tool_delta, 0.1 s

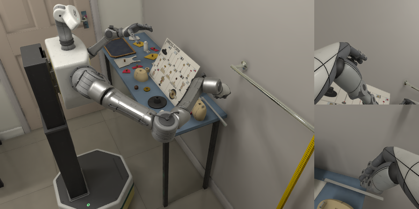R 316 939 1195, -16 89 43, 93 -2 37, 0, tips 18 46 133, 26 55 135, 6 52 134, -11 44 68. L -94 752 1581, 72 16 -67, -67 43 -61, 104, tips 9 10 133, 25 -112 135, 6 -113 135, -11 -113 131. Base. Camera 1916, -1 64 77, 100 1 0

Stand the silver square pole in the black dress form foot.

R501502505500496500500t499494501i500506501m501509502r500500501 L501501500500500500500 B500500500
